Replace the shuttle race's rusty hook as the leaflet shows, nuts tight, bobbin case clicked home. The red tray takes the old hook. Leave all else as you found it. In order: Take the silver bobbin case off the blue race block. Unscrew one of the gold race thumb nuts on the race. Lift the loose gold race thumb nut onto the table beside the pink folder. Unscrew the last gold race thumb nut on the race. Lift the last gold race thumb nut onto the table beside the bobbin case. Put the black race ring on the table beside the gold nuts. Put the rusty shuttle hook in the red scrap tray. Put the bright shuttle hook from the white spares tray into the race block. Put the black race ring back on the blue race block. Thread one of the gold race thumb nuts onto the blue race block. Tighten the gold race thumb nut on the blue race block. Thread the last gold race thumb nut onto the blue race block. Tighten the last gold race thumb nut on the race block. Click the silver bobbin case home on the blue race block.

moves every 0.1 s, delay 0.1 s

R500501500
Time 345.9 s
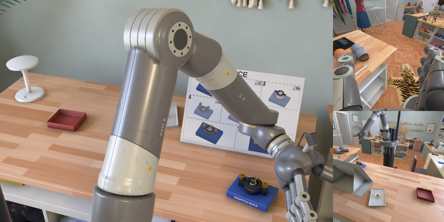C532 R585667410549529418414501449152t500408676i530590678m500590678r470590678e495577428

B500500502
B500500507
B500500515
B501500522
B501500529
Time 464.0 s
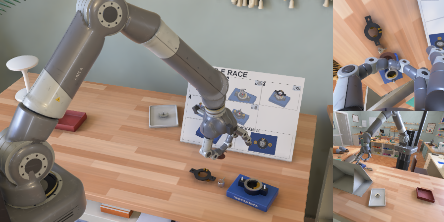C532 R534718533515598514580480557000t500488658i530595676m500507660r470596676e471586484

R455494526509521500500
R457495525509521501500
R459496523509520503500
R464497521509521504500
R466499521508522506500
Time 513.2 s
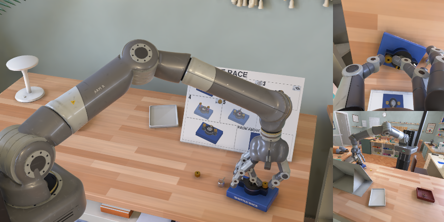C532 R570731508500600500406500535016t500479676i530595677m500519678r470595676e487632510

Rt500496500m500504500
R503503501500500500500i500502499m500503500r500502499
Ri500516491r500515492
R503502501500498500500i500517491m500501500r500520489
R503501500499482501500i500516490m500501500r500520488
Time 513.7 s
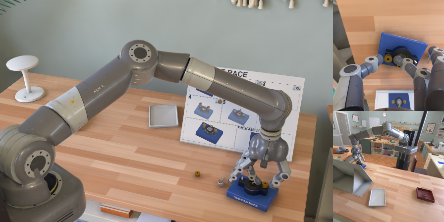C532 R570730508500600500408500539024t500475676i530603672m500522678r470603672e486632510

R503501500499461501500i500514489r500515489
R503502501500451500500i500512491r500510492
R503502501500449500500i500510492
R503502502500449500500r500505496
R504502501500449501500r500503497
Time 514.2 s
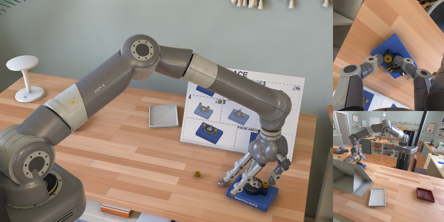C532 R570730508500600500407500462025t500475676i530623658m500523678r470622659e488626506

R504501501500449501500
R504501501500449500500r500503497
R503502502500449500500
R502502502500449500500
R503502501500449500500
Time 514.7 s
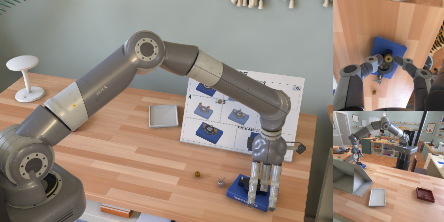C532 R570730508500600500481500402025t500475676i530624657m500523678r470622659e491620497

R504501500500450501500
R503501501500450501500
R503501501500449500500
R503502501500449500500
R503502501500449500500
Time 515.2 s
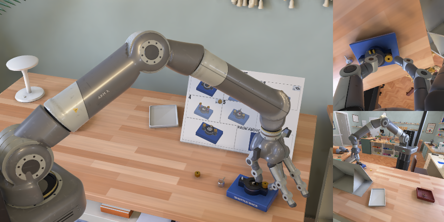C532 R570730508500600500572500430025t500475676i530624657m500523678r470622659e495615488

R504501501500449501500
R504501501499449501500
R503502501499450500500
R503502501500450500500
R503502501500449501500
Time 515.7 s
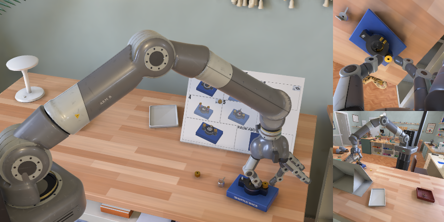C532 R570730508500600500598500521025t500475676i530624657m500523678r470622659e498613480

R503502501500449501500
R503502501500449501500
R503502501500449500500
R503502501500449500500
R504502501500450501500
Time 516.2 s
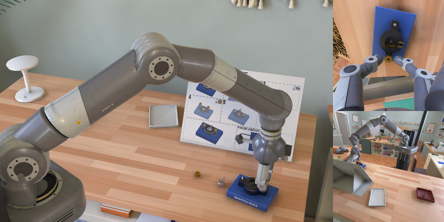C532 R570730508500600500535500594025t500475676i530624657m500523678r470622659e501612471

R504502501500450501500
R503504501500449500500
R502505501500449500500
R503504501499450500500
R504503501499450500500
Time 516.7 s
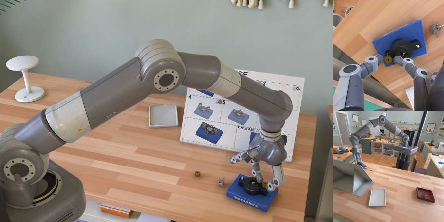C532 R570731508500600500441500581025t500475676i530624657m500523678r470622659e503614463

R503502502500449501500t500503500m500497500r500502498
R503502501500449501500t500506500m500495500
R504502501500450500500m500495500
R504502502500467500500t500501500m500498500r500503497
R503501502500488501500t500505498i500498502m500492497r500502498
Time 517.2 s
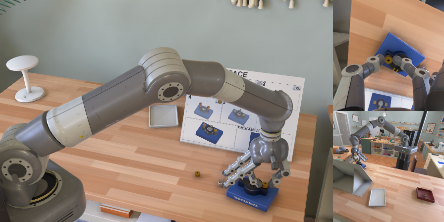C532 R570731508500600500400500500017t500479676i530624657m500519678r470621660e506616456

Rt500509496i500493506m500485494r500498501
Rt500513495i500493506m500482493r500494504
Ri500492506m500483493r500493505
Rt500513495i500492506m500483493r500495503
Ri500492506r500499501
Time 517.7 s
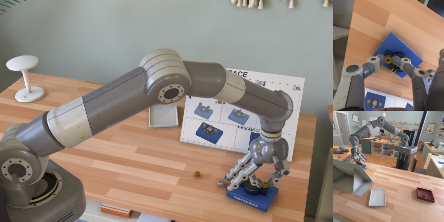C532 R570732508500600500400500496014t500480675i530616664m500517677r470609670e506617455

R503500502i500492505r500501499
Rt500512496i500492505
Ri500492505r500501499
Rt500511496i500492505m500484494r500496502
hold
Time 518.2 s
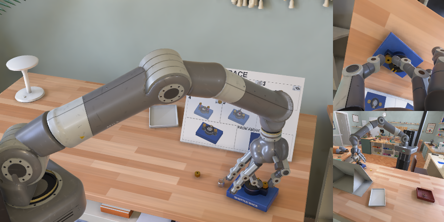C532 R570731508500600500400500496013t500480676i530604672m500517677r470608670e506617455

R503500502500508500500m500485494r500495503
R503500502500528500500t500510496i500499500r500495503
R503500502500545500500m500486494
R503500502500551500500i500499500
R503500502500551500500i500497501m500486495
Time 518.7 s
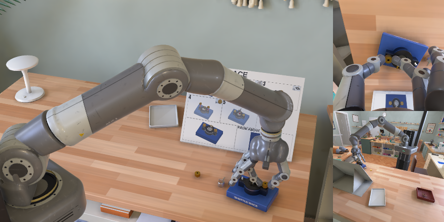C532 R570731508500600500410500543014t500480676i530599675m500517677r470601674e505616458

R503500501500551500500
R503500501499551501500i500497501
R503500502499551501500
R503501501500551500500m500487495
R503500501500550500500t500509496m500488495
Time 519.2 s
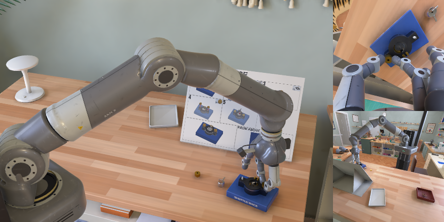C532 R570731508500600500487500599014t500480676i530595676m500517678r470600675e503614466

R503500501499550500500t500509497
R503501501499551500500
R503501501500551500500
R503501501500551500500
R503501501500551500500
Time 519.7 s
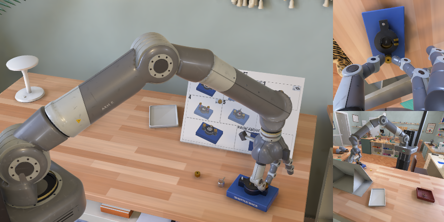C532 R570731508500600500576500565014t500480676i530595676m500517678r470600675e500613473

R502501501499551500500m500489496
R502501501499551501500
R503501501500551501500t500508497
R503501501500550500500
R503501501499550500500
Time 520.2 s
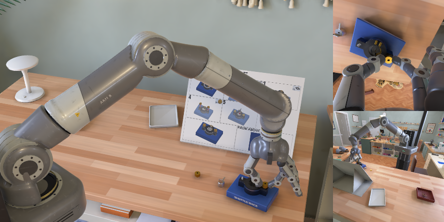C532 R570731508500600500596500472014t500481676i530595676m500518678r470600675e497614482

R503501501499551500500t500507497m500489496
R503501501500551500500
R503501501500551500500
R503501501499551500500
R503501501499550500500
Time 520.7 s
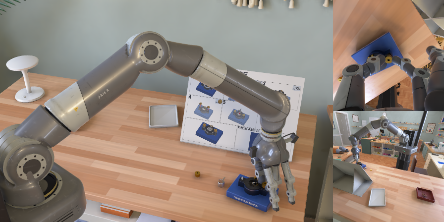C532 R570731508500600500530500404014t500480676i530595676m500518678r470600675e494617491

R503501501500550500500
R503501501500551500500
R503501501499551500500
R503501502499551500500
R503501501500551500500
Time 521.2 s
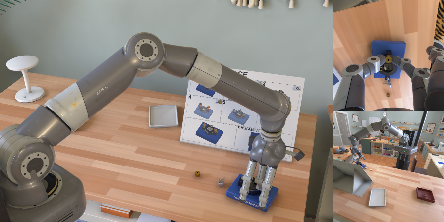C532 R570731508500600500437500423014t500480676i530595676m500518678r470600675e491622500

R503501501500551500500t500509497m500487495
R503501501499550500500
R503500502499550500500t500505498m500492497
R503498502500551500500t500501500m500499500
R503497501500543500500t500499500m500501500
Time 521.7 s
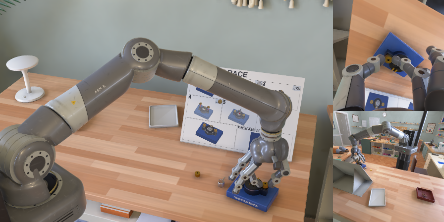C532 R570731508500600500401500510014t500480676i530595676m500517678r470600675e488630508

R503498501500522500500t500498500m500503500
Rt500496500m500504500
R503503500499500500500t500496500m500504500
Ri500513493m500503500r500511493
Rt500498500i500517491r500518488
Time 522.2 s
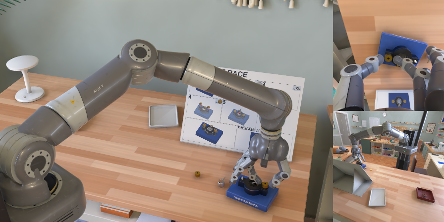C532 R570730508500600500408500539023t500476676i530595676m500522678r470600674e486632510

Ri500517490m500501500r500518487
R503503501500500501500i500515489r500513490
R503504500i500513490r500508493
Rr500505496
Ri500506496r500503497
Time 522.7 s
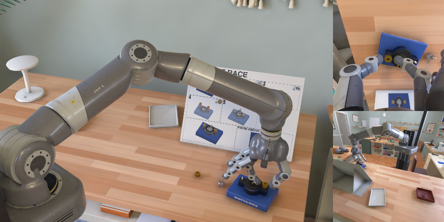C532 R570730508500600500408500539025t500475676i530621660m500523678r470622659e487632510

hold
Rr500501499
R504502501500498500500
R504502501500482500500
R503502501500462500500
R503501501499451500500
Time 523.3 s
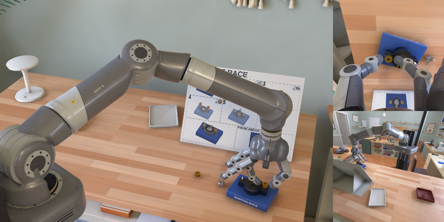C532 R570730508500600500404500528025t500475676i530624657m500523678r470625657e487631509

R503501501499449500500
R503502502500449501500
R503502501500449501500
R504501501500449500500
R504502501500449500500
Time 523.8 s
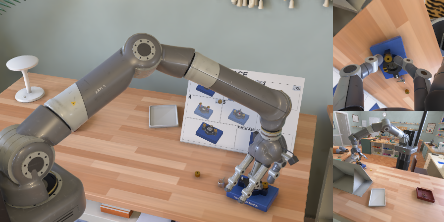C532 R570730508500600500422500437025t500475676i530624657m500523678r470625657e490623502

R503502501500449500500
R503501502500449500500
R503502501500449501500
R504502501499449501500
R504502501500450500500
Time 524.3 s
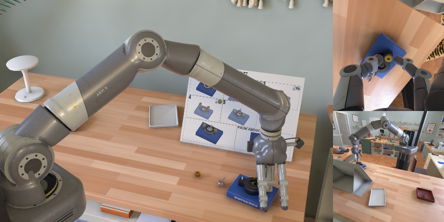C532 R570730508500600500511500401025t500475676i530624657m500523678r470625657e493617494

R503501501500450500500
R502501501500449501500
R503502501500449501500
R504502501500450500500
R503501501500449500500
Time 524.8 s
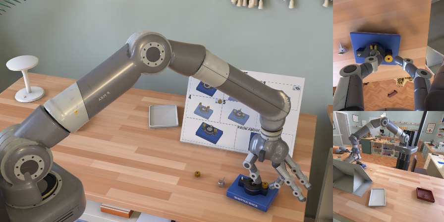C532 R570730508500600500589500454025t500475676i530624657m500523678r470625657e496614485

R503501501500449501500
R503502501500450501500
R504503501500449500500
R503502501500449500500
R503501501499449501500
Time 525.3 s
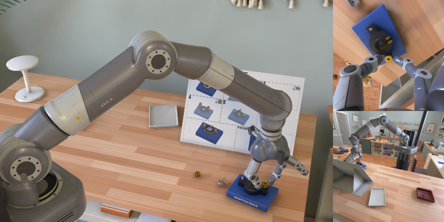C532 R570731508500600500587500549025t500475676i530624657m500523678r470625657e499612476

R503501501499449501500
R504502501500450500500
R503502501500450500500
R503503501500449501500
R503504501500449501500
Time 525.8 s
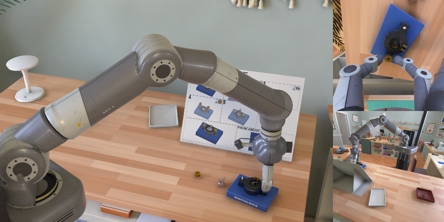C532 R570730508500600500507500600025t500475676i530624657m500523678r470625657e502613467

R504504501500449500500
R503504501500449500500
R503504501500450501500
R503503502500450501500t500503500m500497500
R504502502500449500500t500506500m500495500
